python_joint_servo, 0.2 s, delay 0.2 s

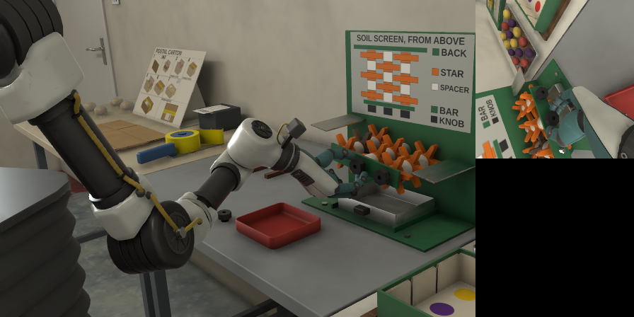R joints 15 16 84 -35 -65 -154, 535 -498 125, 82 -58 0, -31 -43 -85, 28, tips 12 25 124, 23 69 125, 7 67 125, -10 41 57, -22 42 51. Torso joints 365. Base. Camera -494 -661 480, 89 35 -30, 34 -94 -8
arm.servo_j([0.254, 0.279, 1.463, -0.618, -1.135, -2.684])
arm.gripper.move(0.028)
arm.move_thumb(0.012, 0.025, 0.124)
arm.move_index(0.023, 0.069, 0.125)
arm.move_middle(0.007, 0.067, 0.125)
arm.move_ring(-0.010, 0.041, 0.057)
arm.move_little(-0.022, 0.042, 0.051)
torso.move(0.365)
base.move(0.000, 0.000, 0.000)

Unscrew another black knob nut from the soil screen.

arm.servo_j([0.181, 0.400, 1.653, -0.204, -1.090, -2.434])
arm.gripper.move(0.046)
arm.move_thumb(0.015, 0.016, 0.124)
arm.move_index(0.024, 0.077, 0.125)
arm.move_middle(0.006, 0.078, 0.125)
arm.move_ring(-0.010, 0.040, 0.063)
arm.move_little(-0.021, 0.039, 0.055)
